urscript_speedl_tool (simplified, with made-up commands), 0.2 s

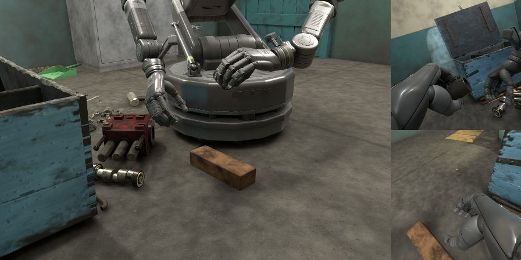R -54 308 876, 61 78 -14, -41 15 -90, 54, tips 15 12 124, 21 81 125, 4 82 126, -12 82 122, -27 84 109. L 74 205 826, -71 70 -5, 58 63 51, 31, tips 15 -28 124, 20 -74 125, 4 -74 125, -12 -68 122, -28 -70 109. Camera 514, -1 38 93, 100 2 0

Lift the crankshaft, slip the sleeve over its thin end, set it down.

right: speedl(in_tool([-0.028, 0.060, 0.010, 0.04, 0.06, 0.68]), a=5)
right: rq_move(111)
right: set_thumb([0.000, 0.000, 0.000])
right: set_index([0.000, 0.000, 0.000])
right: set_middle([0.000, 0.000, 0.000])
right: set_ring([0.000, 0.000, 0.000])
right: set_little([0.000, 0.000, 0.000])
left: speedl(in_tool([-0.039, -0.109, -0.037, 0.12, -0.28, 0.66]), a=5)
left: rq_move(212)
left: set_thumb([0.000, 0.000, 0.000])
left: set_index([0.000, 0.000, 0.000])
left: set_middle([0.000, 0.000, 0.000])
left: set_ring([0.000, 0.000, 0.000])
left: set_little([0.000, 0.000, 0.000])
